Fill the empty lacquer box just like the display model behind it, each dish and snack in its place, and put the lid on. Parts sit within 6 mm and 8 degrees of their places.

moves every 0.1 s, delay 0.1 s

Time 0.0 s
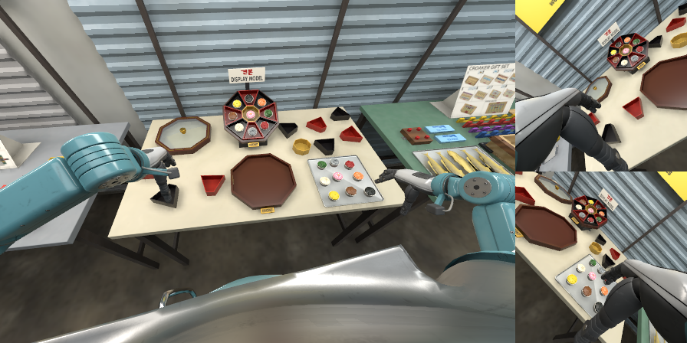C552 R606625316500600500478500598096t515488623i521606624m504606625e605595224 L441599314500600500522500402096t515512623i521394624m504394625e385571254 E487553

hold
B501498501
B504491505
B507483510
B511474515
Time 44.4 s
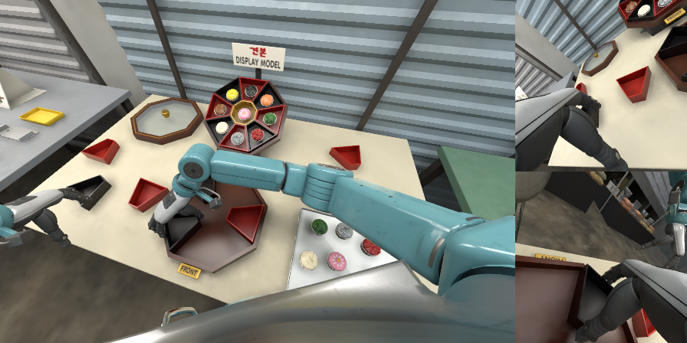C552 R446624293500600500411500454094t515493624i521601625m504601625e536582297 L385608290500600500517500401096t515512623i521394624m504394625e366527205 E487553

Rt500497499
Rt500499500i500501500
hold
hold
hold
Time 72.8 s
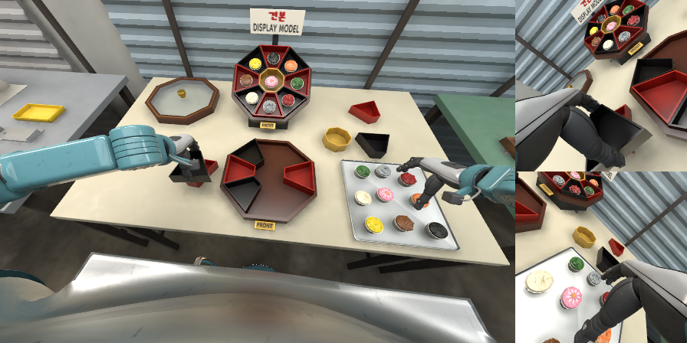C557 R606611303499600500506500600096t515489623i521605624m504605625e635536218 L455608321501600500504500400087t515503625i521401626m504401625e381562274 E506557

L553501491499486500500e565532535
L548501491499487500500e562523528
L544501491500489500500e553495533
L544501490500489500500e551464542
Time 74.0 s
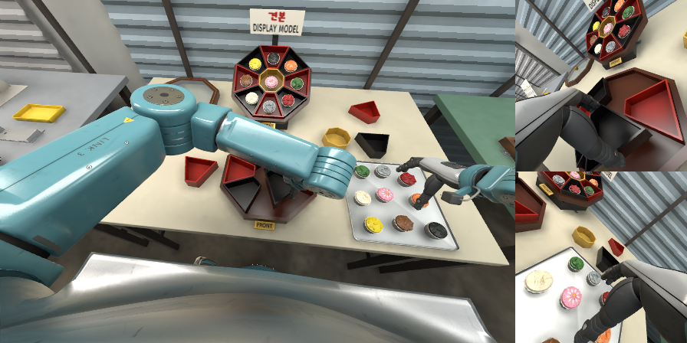C557 R606611303499600500506500600096t515489623i521605624m504605625e635536218 L518610306500600500559500419087t515503625i521401626m504401625e462552304 E506557

L512500497e513499495
L506500498500499499500
L502500499
L501500499
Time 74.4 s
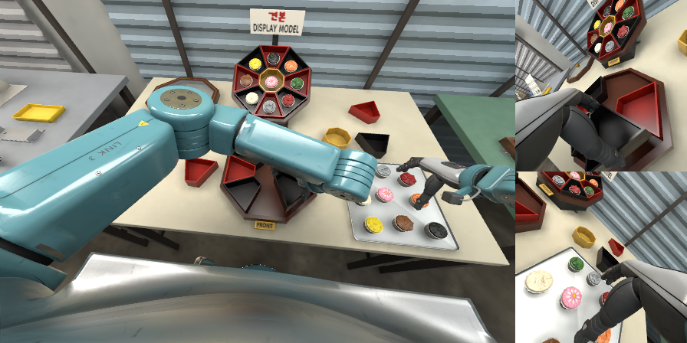C557 R606611303499600500506500600096t515489623i521605624m504605625e635536218 L523610304500600500563500422087t515503625i521401626m504401625e470551301 E506557

hold
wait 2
L501505500499499501500
L501509500
L501511500t500468500
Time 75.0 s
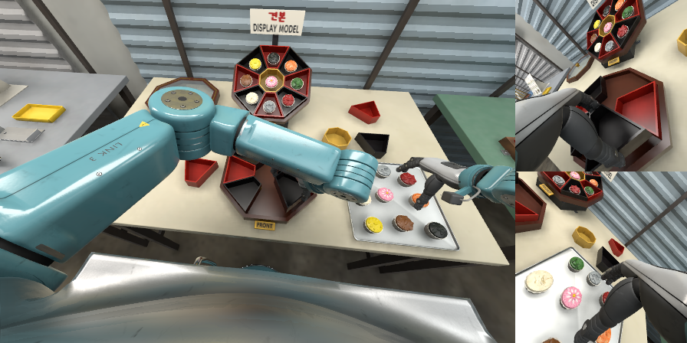C557 R606611303499600500506500600096t515489623i521605624m504605625e635536218 L524611304500600500563500422087t515503625i521401626m504401625e471552301 E506557

L500511500
L500512500e500511497
L500511500e500515496
L501511500e500513496
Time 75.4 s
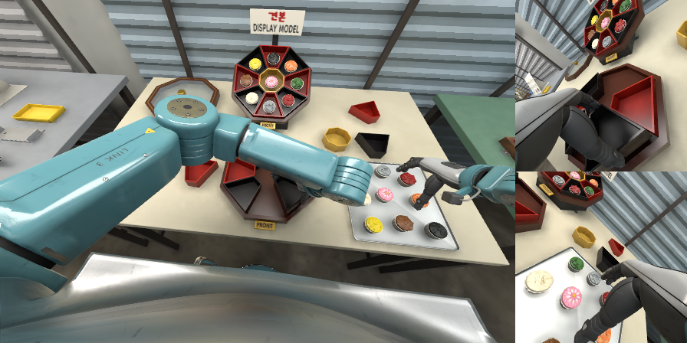C557 R606611303499600500506500600096t515489623i521605624m504605625e635536218 L524616304500600499563500423087t514503625i521401626m504401625e471555300 E506557

L502511500e501510496
L503511500e502511495
L503510501t501476501i500516502m500509500e502511495
L502506500t500492501i500505501m500503500e501509496
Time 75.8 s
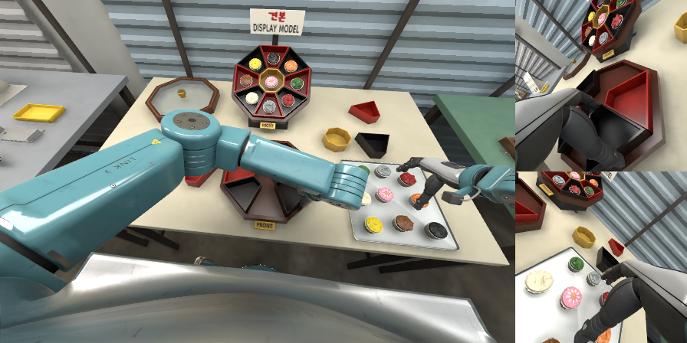C557 R606611303499600500506500600096t515489623i521605624m504605625e635536218 L525620304500600499563500423087t514503625i521401626m504401625e471561298 E506557

Lt500501500i500499500m500499500e500507497
L500500500500500500500t500501500i500499500m500499500
Lt500501500i500499500m500498500
Lt500501500i500499500m500498500
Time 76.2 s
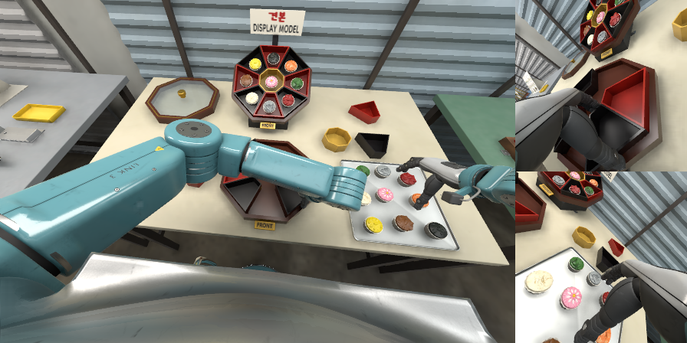C557 R606611303499600500506500600096t515489623i521605624m504605625e635536218 L525622304499600499563500423092t514506624i521399625m504399625e471563297 E506557

Lt500504499i500497499m500495500
Lt501505499i500496499m500496500
hold
Li500499500
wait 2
Li500501500
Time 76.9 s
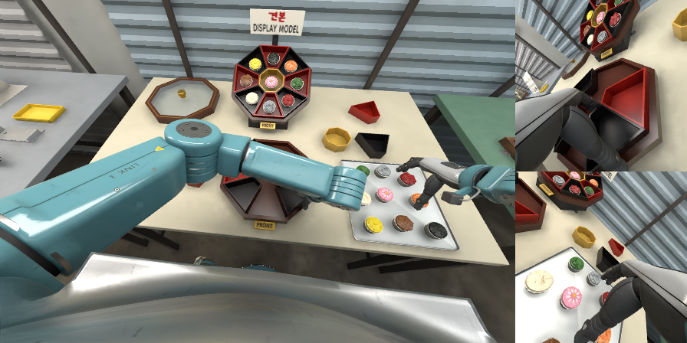C557 R606611303499600500506500600096t515489623i521605624m504605625e635536218 L525622304499600499563500423096t515512623i521394624m504395625e471563297 E506557

hold
hold
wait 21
R500501509t500499500i500501500m500501500 L500489500e501489504
R501502520 L499478500e502478508
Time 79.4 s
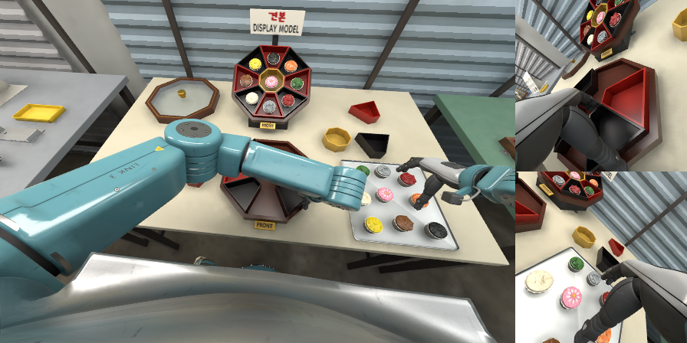C557 R606611303499600500506500600096t515489623i521605624m504605625e635536218 L525622304499600499563500423096t515512623i521395624m504395625e471563297 E506557

R502502532500501500500 L494470503500501500500e496470512
R502503540 L486470505500503500500e487469515
R501503545 L470480510500507500500e469477518
R501504547500501499500 L456492515499511501500e452478520
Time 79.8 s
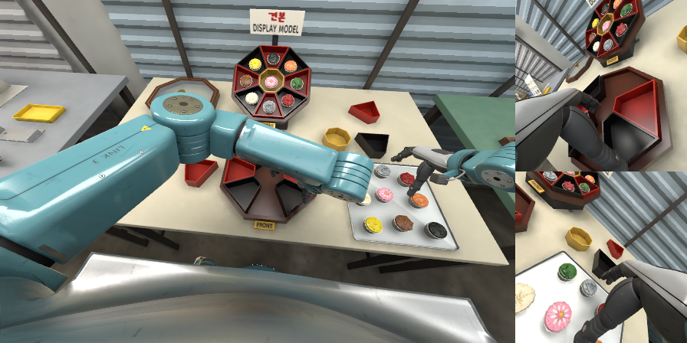C557 R607612316499600500507500600096t515488623i521605624m504606625e633552225 L522611305500600500562500421096t515512623i521395624m504395625e469552302 E506557

R501504548 L449497517499512501500e446475517
R502504547501501499500 L447498517500512500500e441477512
R503503547 L447499515500512500500e438490505
R503503545501501499500 L447499513500512501500e436493499
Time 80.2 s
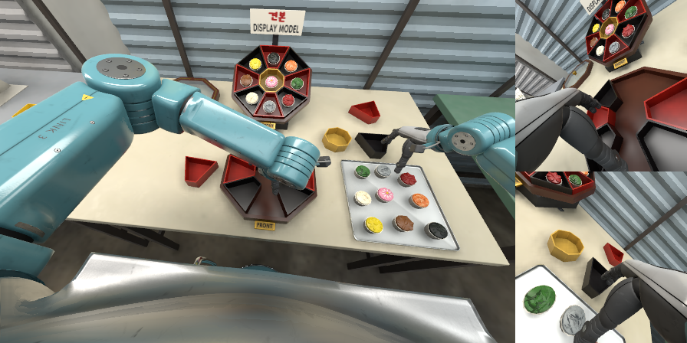C557 R608614336499600499508501600096t515488623i521605624m504606625e625566242 L502608312500600500547500412096t515512623i521395624m504395625e446542309 E506557

R502503536 L447499513500512501500e435489493
R502502525501501499500 L447499512500512500500e434488486
R502501515 L447499510499511500500e434489479
R501501508 L447499509500511500500e435488472
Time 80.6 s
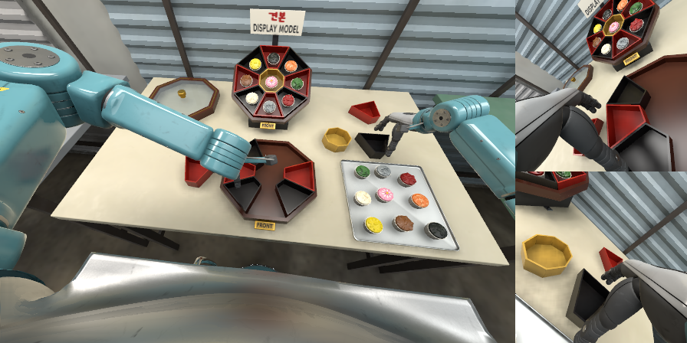C557 R609615352499600499509501600096t515488623i521605624m504606625e617570256 L479608318500600500530500405096t515512623i521395624m504395625e418539306 E506557

R501500504 L446499508500511500500e435490463
L446499507500511500500e438492455
L446498506500511500500e444495448
R500501500 L445499506500511500500e449500441
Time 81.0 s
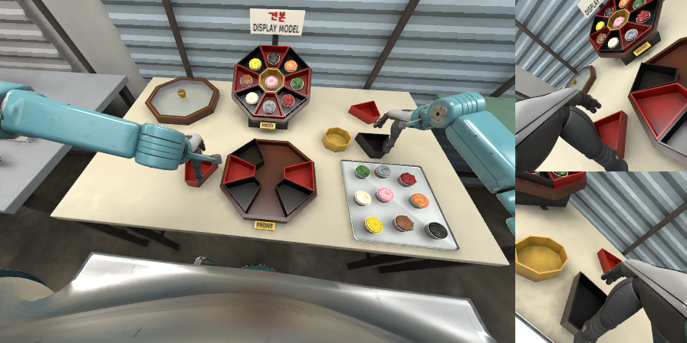C557 R609615354500600500509500600096t515488623i521605624m504606625e616570258 L456607321500600500513500401096t515512623i521395624m504395625e390534291 E506557

L445499505500510500500
L445499504500510500500
L446499503500510500500
L449499502500510500500
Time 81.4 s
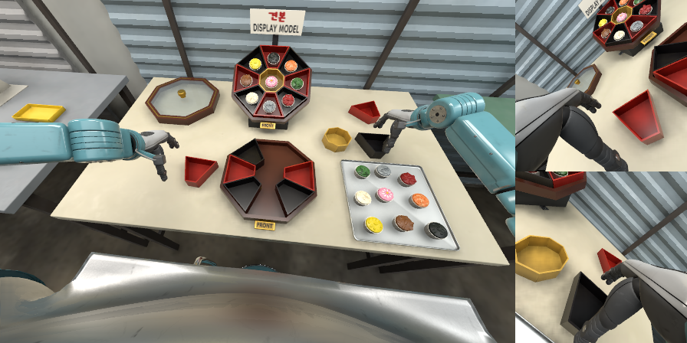C557 R609615354500600500509500600096t515488623i521605624m504606625e616570258 L432607324500600500497500400096t515512623i521395624m504395625e371535264 E506557

L458499502500508500500
L469499502500506500500
L483500501
hold
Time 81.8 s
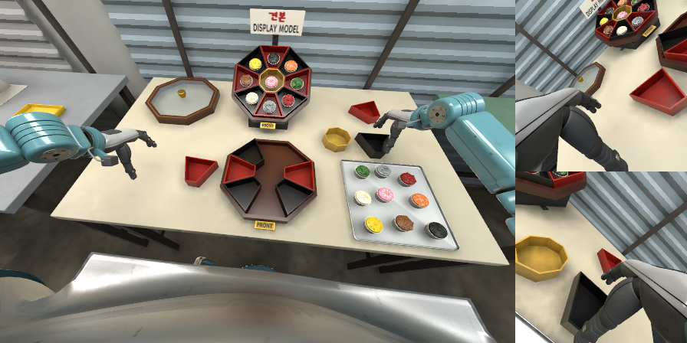C557 R609615354500600500509500600096t515488623i521605624m504606625e616570258 L414606325501600500485500401096t515512623i521395624m504395625e365539246 E506557

hold
hold
L500500500
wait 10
R500507500500501500500
